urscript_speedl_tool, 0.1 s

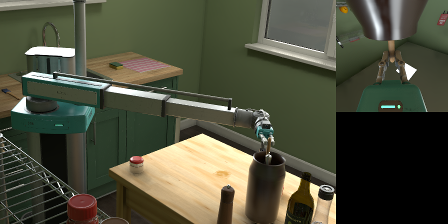R 405 711 1510, -3 0 -100, 100 0 -3, 11. Camera 1004, 2 37 93, 100 -5 0

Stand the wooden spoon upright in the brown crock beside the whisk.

speedl(in_tool([0.011, 0.003, 0.003, 0.00, 0.00, 0.00]), a=5)
rq_move(255)
